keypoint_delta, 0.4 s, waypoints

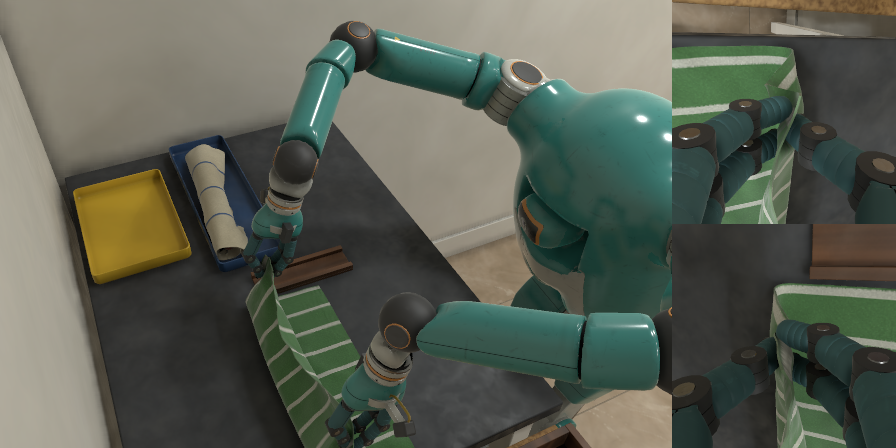R -131 823 776, -28 95 -12, 86 31 40, 0, tips 0 -7 146, 12 4 147, -12 4 148. L 21 817 444, -29 95 -13, -86 -32 -39, 0, tips 0 6 146, 12 -4 147, -12 -4 148. Base. Camera 932, 0 67 74, 100 0 0

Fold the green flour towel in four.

R567534530485492490484495489t500510495i500493497m500490495 L566535529484491494482494494t500490495i500508496m500510495 B500500500
